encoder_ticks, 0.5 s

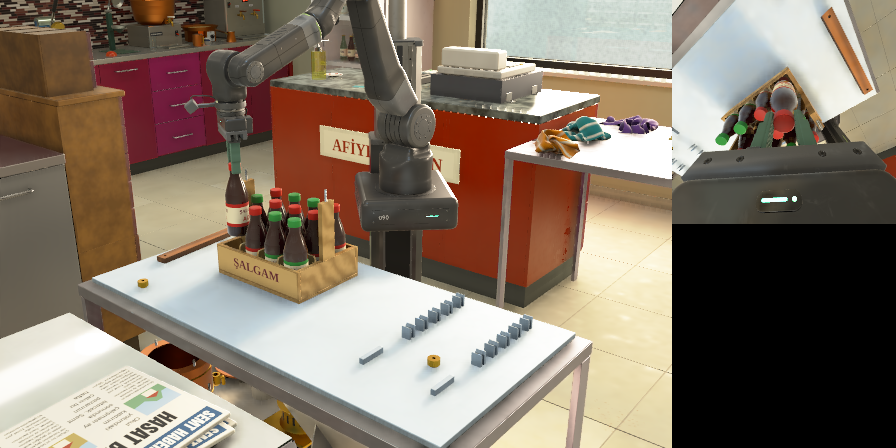R joints 48 35 76 0 68 26, 362 -435 276, 0 0 -100, -96 -28 0, 28. Torso joints 499. Base. Camera 1999 -257 724, -94 3 -34, 4 100 -2
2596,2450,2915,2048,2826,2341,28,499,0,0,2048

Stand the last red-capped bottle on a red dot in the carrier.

2594,2484,2944,2042,2766,2346,0,499,0,0,2048
